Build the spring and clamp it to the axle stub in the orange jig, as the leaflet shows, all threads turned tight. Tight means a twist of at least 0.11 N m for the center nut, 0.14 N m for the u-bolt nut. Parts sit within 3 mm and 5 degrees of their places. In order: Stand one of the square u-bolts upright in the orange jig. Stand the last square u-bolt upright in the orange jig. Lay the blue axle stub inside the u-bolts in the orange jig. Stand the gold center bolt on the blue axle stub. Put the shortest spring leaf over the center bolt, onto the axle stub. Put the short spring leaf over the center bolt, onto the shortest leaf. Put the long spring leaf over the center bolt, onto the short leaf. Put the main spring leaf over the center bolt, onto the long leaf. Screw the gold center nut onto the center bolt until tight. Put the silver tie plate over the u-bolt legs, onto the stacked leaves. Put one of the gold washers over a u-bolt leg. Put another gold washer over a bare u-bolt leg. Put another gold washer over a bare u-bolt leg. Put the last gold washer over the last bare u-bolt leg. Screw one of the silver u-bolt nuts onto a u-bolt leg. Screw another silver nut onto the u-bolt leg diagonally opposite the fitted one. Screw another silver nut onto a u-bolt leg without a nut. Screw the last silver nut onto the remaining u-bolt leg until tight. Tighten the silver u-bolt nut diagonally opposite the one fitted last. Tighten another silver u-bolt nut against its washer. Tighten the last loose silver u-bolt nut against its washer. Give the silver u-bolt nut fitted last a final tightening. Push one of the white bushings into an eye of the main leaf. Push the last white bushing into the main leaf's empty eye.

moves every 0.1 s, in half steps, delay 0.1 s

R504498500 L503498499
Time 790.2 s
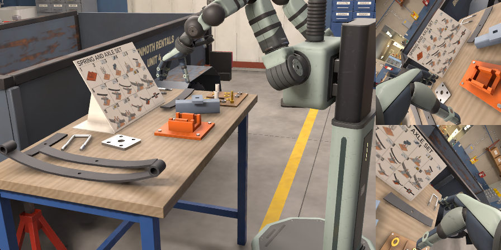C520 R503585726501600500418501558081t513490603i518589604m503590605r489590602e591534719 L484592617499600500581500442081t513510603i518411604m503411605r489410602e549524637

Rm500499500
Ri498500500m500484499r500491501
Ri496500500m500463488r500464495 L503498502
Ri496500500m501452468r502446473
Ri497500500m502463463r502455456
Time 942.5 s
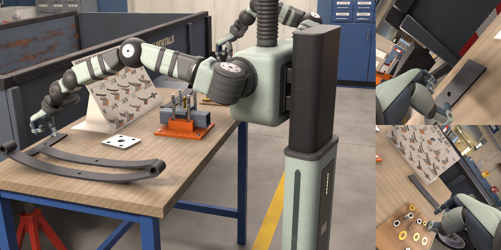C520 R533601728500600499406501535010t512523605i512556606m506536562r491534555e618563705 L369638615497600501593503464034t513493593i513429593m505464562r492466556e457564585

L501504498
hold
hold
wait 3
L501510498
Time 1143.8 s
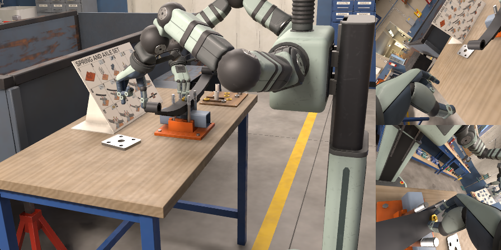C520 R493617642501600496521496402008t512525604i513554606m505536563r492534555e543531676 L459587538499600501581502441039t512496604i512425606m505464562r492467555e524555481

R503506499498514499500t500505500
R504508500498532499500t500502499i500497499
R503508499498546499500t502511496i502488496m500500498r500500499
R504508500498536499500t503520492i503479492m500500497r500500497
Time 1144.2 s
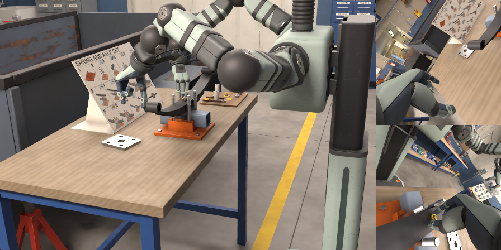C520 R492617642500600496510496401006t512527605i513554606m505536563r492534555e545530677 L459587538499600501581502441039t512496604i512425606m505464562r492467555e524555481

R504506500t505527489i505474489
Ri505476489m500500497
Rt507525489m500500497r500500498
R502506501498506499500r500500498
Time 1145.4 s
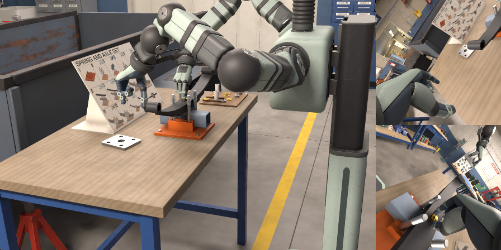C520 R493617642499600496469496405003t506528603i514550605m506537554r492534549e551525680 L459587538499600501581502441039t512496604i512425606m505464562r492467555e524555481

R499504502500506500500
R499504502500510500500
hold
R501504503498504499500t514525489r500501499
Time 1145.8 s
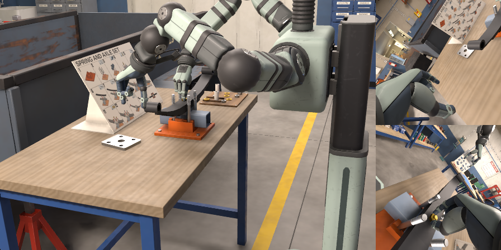C520 R492617642499600496465496406003t507528603i515551605m505538553r492535548e552525680 L459587538499600501581502441039t512496604i512425606m505464562r492467555e524555481

hold
R499504502500502500500t515526488
hold
R499504502500506500500
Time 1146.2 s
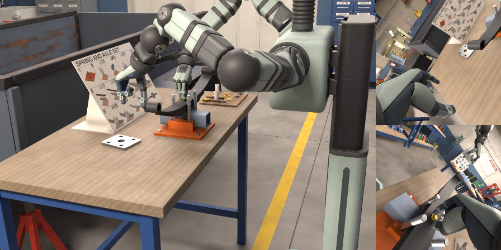C520 R492617642499600496464496407003t508528603i515551605m505538553r492536547e552525681 L459587538499600501581502441039t512496604i512425606m505464562r492467555e524555481

R498504503500510500500t516526488r499501500
R498504503500510500500e502504508
hold
hold
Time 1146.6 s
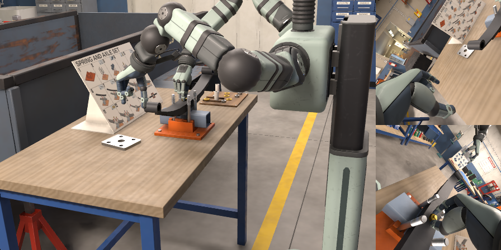C520 R492617642499600496460496408003t508528603i516551605m505538553r491536547e552525681 L459587538498600501581502441039t512496604i512425606m505464562r492467555e524555481

Rt517526488i502477489
Rt512520492i501481491
Rt505507498i500494498
Rt500499500i501500500
Ri500501500
Rt500499500
Rt500499500i500501500
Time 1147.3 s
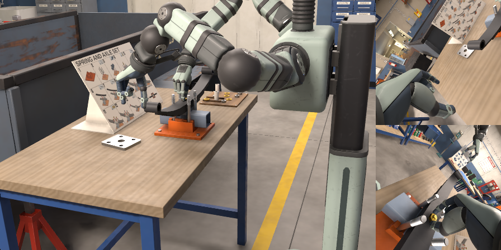C520 R492617642499600496460496408006t508527603i516552605m505538553r491537547e552525681 L459587538499600501581502441039t512496604i512425606m505464562r492467555e524555481

Rt500497500i500502500
Rt501492501i500506500m500499503r500499502
R503504502t503491501i499507500m500499506r501498505
Rt504490501i498508500m500499506r501498505
R505502503t505490501i497502500m500500505r501498506
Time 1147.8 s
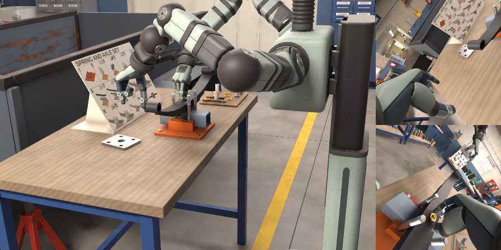C520 R491617642499600496460496409011t509524603i515559605m505537556r491535549e552525681 L458587538499600501581502441039t512496604i512425606m505464562r492467555e524555481

R505492503t505491501i498498500m500500504r500499504
R503476502t504493501r500500503
R502456501t501500501
R503446499t499504500r500500501
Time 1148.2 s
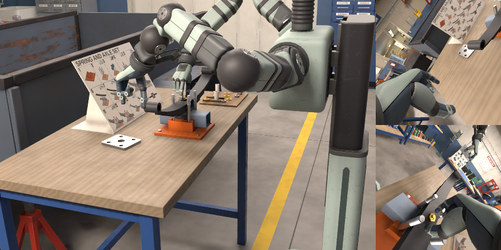C520 R492615642499600496459496409021t514515604i513560605m506536561r492534554e554523681 L458587538499600501581501441039t512496604i512425606m505464562r492467555e524555481

R503454499t498505500
R502468501
R501484503t499502500
hold
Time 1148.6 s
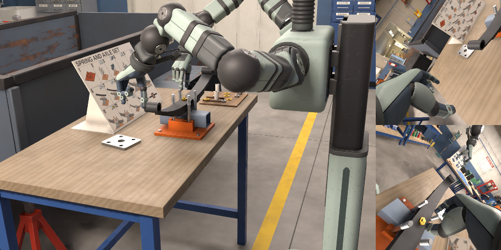C520 R492606642499600496459496409017t513518605i513559605m506536562r492534555e558519681 L459587538499600501581502441039t512496604i512425606m505464562r492467555e524555481

hold
hold
R504498500
Lt500502500i500498500
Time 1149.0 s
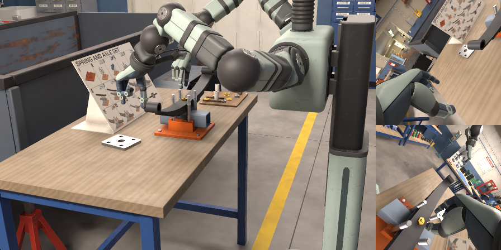C520 R491605642499600496459496409016t513519605i513559605m506536562r492534555e558519681 L458587538499600501581501441039t512496604i512425606m505464562r492467555e524555481

Lt500506501i500493500
Lt500511500i500489499
Lt501512499i501489498
Li501493498
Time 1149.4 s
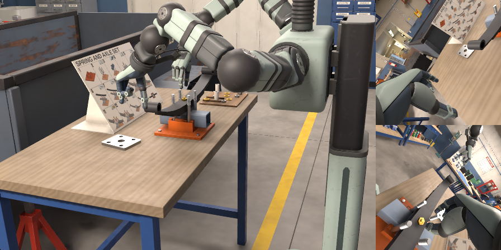C520 R492605642499600496459496409016t513519605i513559605m506536562r492534555e558519681 L459587538499600501581502441048t512502605i512418606m505464562r492467555e524555481

hold
Lt500502499
hold
hold
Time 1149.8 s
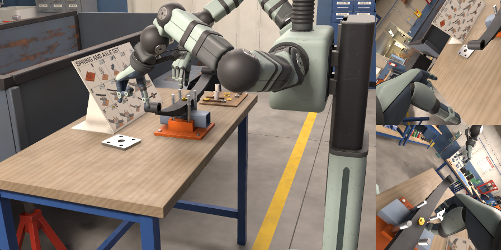C520 R492605642499600496459496409016t513519605i513559605m506536562r492534555e558519681 L459587538499600501581502441060t513510603i513411604m505464562r492467555e524555481

hold
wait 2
R509498513500508500500 L496508517t500492501i500509499
R516494527500516500500 L492518535t500488497i500513495
R527490546500528500500 L484532559t500485491i500513492
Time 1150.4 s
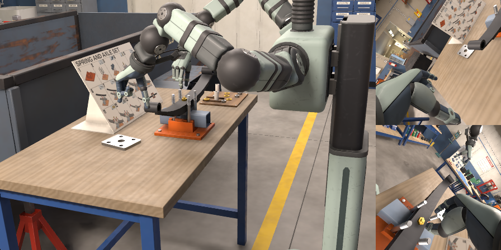C520 R492605643499600497458497410016t513519605i513559605m506536562r492534555e559519681 L458588539499600501581502441058t513509603i513413604m505464562r492467555e523555481

R536486559500538500500 L476542575t500491492i500506494
R541484569500544500500 L471552589i500504494
R544484576501548498500 L468556594502498501500t500498497i500501499
R545484579501550498500 L466560597t500495499i500505499m500500499r500500499
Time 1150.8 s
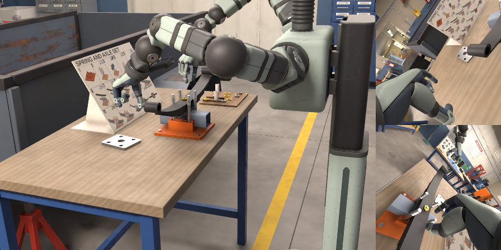C520 R498603655499600497436497423016t513519605i513559605m506536562r492534555e571515685 L453597554499600500581501441037t513495596i513427596m505464562r492467555e516548488

R543484578501552498500 L465560599501498503500t500499498i500501499m500500501r500499500
R543482578501552498500 L465558599t500498500i500503499m499500500
R543484573501548498500 L467554595t500495500i500505499m500500498r500500498
R534488555501534498500 L476540570t500501499i500499499m500499500r500500501
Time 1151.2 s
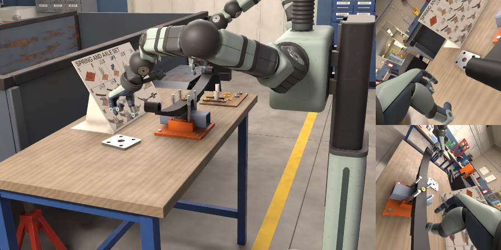C520 R507599671499600498412498453016t513519605i513559605m506536562r492534555e587511687 L445610574498600500582501442033t513492594i513430595m505464562r492466555e503542505

R520496532501522498500e510486480 L486524543m500500501r500500501e473514542
R513496520501516498500e460454422 L490516527r500500501
R514490519503514499500e445450400 L489516524
R512488518502514501500e471472438 L489516524
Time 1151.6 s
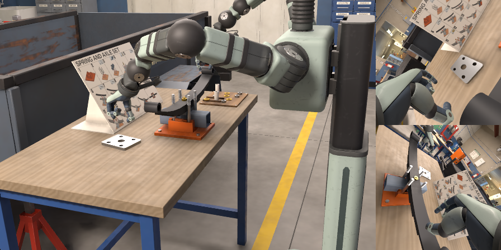C520 R512598681500600498404499471016t513519605i513559605m506536562r492534555e591506680 L441617586498600500582502442034t513493593i513429594m505463563r492466556e496544516

R513492520500514500500e488490474 L492516528
R518494531500518500500e488492474 L492518538
R530490553500530500500e483488460 L482534562500498500500
R539486573500538500500e479490458 L470550583
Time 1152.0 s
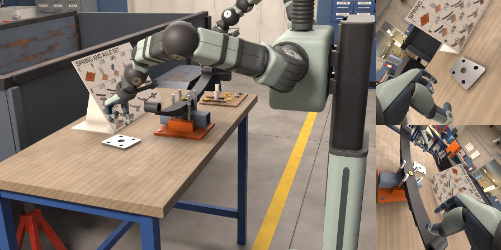C520 R515597685500600499402500483016t513519605i513559605m506536562r492534555e586502670 L438621593498600500582502442034t513493593i513429594m505464563r492466555e492546523

R540488585501534498500e471498474 L467556593
R541492588501526498500e466506494 L469556589
R537496579500514500500e465510511 L475548576501500503500
R530496564500506500500e465514521 L483542556
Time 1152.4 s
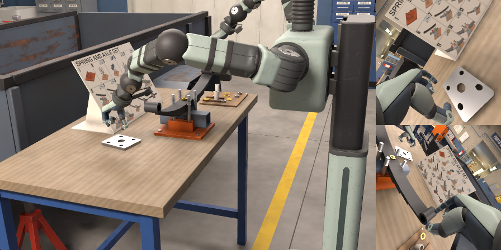C520 R522594702501600500400501507016t513519605i513559605m506536562r492534555e582501664 L431632611499600500582501443034t513493593i513429594m505464563r492466555e487554544

R521498545e474514521 L491532532
R513498525e481512514 L496522514502498501500
R505498510e484508506 L498510503
Re484506502
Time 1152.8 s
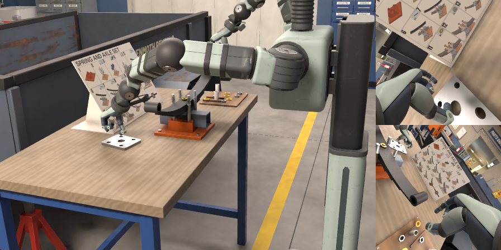C520 R527594713500600499400500510016t513519605i513559605m506536562r492534555e577503667 L428640620498600500582502443034t513493593i513429594m505464563r492466555e486561554

R501498498 L501500498
L502500497
hold
hold
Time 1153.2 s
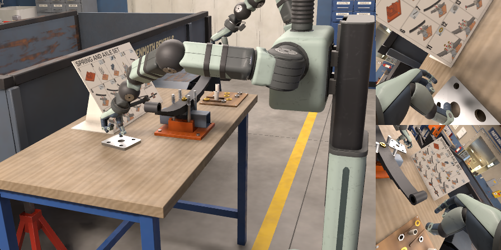C520 R527594714500600499400500510016t513519605i513559605m506536562r492534555e575504667 L428640620498600501583502444034t513493593i513429594m505464563r492466555e486561554

hold
hold
hold
R502498497
R500498496 L500498496
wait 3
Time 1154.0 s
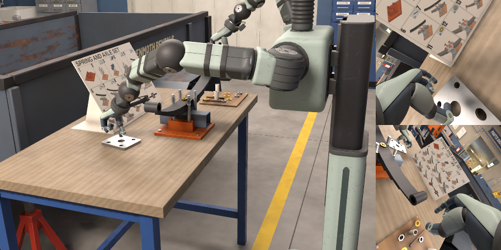C520 R527594713500600499400500510016t513519605i513559605m506536562r492534555e575503667 L428640620498600501583502444034t513493593i513429594m505464563r492466555e486561554

L501510498
L501520498
L503526499500502500500
L503526499
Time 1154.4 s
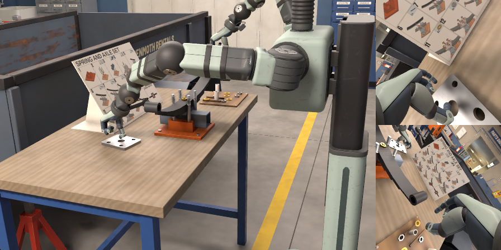C520 R527594713500600499400500510016t513519605i513559605m506536562r492534555e575504667 L428643620498600501583502444034t513493593i513429594m505464563r492466555e486562554

L501522498
L501512498
L503506499t501500499
L504504498
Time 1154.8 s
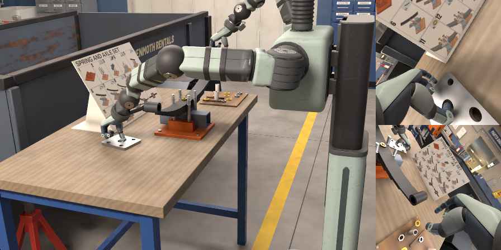C520 R527594713500600499400500510016t513519605i513559605m506536562r492534555e575503667 L427647620498600501582502443034t513493593i513429594m505464563r492466555e486565555

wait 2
Lt500498499i500501498
Lt500494499i500505498
hold
Lt500495499i500504499
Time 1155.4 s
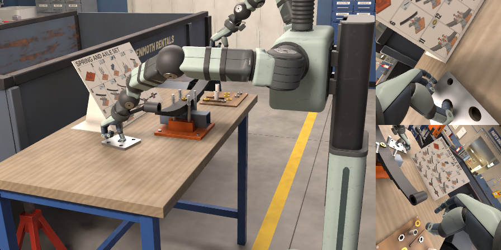C520 R527594713500600499400500510016t513519605i513559605m506536562r492534555e575504667 L427647620498600501582502443030t513490591i513432592m505464563r492466555e486565556

Li500504500
Lt501495500i500501500
Lt500497499i500503499m500500499
Lt501489498i502511497m500500498r500500498
Lt501482495i503518493m500500497
Lt502480494i504520492r500500497
Lt502480494m500500497
L503498499t502480494i503520492r500500498
